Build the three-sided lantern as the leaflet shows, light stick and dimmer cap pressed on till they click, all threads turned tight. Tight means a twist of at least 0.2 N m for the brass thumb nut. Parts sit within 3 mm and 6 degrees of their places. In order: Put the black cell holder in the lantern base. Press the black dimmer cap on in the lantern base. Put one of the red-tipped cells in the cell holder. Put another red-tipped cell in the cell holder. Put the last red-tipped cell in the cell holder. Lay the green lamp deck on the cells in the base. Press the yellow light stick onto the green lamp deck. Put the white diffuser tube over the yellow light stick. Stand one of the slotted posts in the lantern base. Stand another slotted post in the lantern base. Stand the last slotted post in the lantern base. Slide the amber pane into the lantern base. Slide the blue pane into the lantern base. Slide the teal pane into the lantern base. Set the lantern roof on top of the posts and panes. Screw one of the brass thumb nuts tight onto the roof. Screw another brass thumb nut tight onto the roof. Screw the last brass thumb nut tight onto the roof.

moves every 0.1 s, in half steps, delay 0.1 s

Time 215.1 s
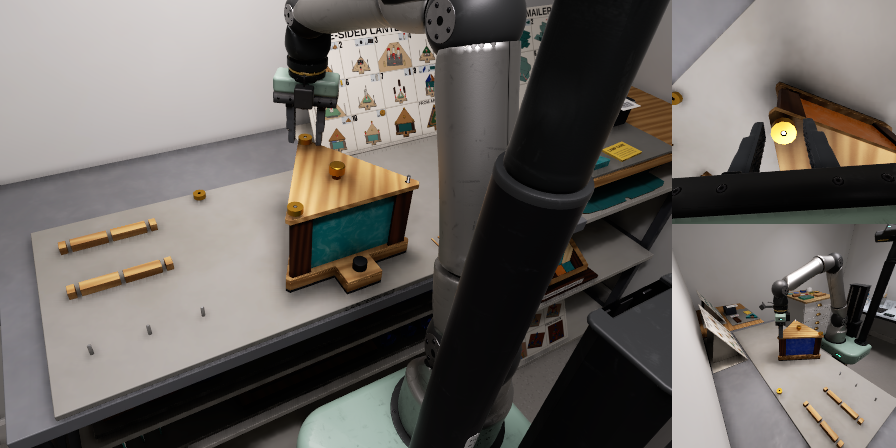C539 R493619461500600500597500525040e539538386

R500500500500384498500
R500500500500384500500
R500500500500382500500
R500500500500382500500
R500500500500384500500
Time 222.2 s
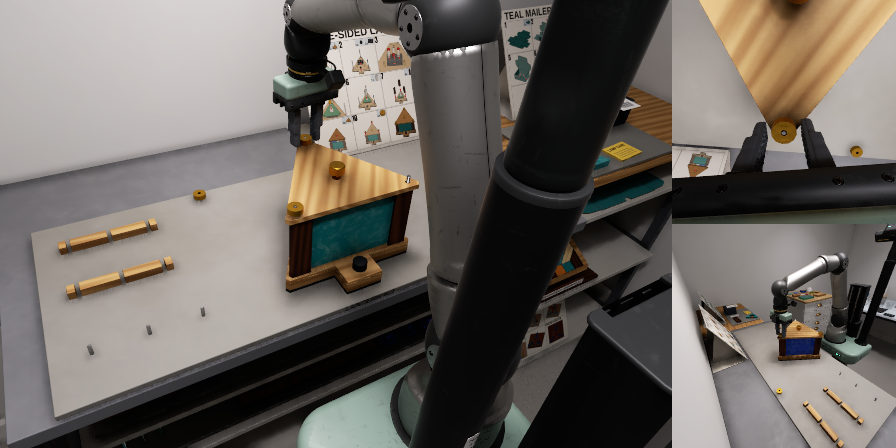C539 R493617461500600500423500436035e532537382

R454460505500436500500
R428476510500410500500
R412498510500400500500
R408516511500396500500
R406526511500396500500
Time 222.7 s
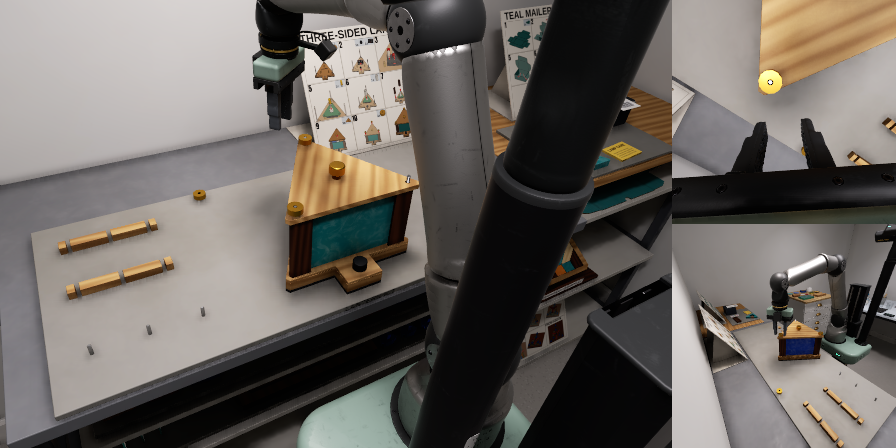C539 R474613463500600500494500400035e526542390

R408532511500396500506
R410538510500394500500
R416548509500394502500
R422556509500396502500
R432568509500418500500
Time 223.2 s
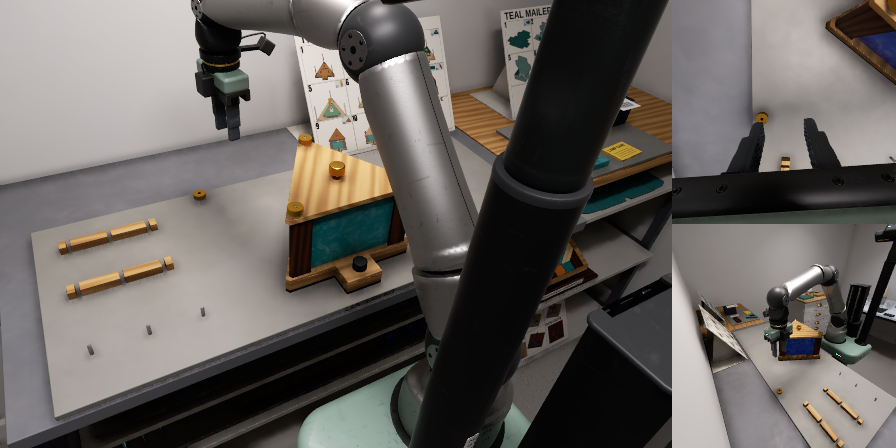C539 R452623465500600500576500434041e514555403

R440580507500458500500e464550538
R452588504500486502500
R468592504
R482582502
R492560502
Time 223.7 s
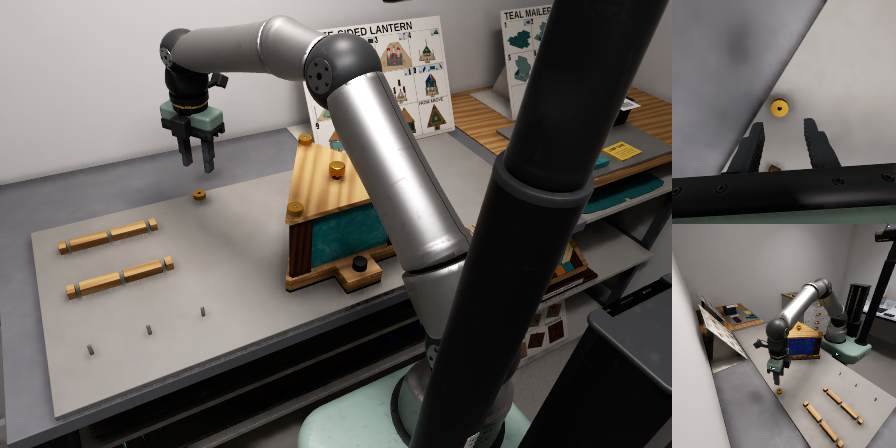C539 R439646467500600500591500459041e505566411

R498534500
R500514500
hold
hold
R500512500
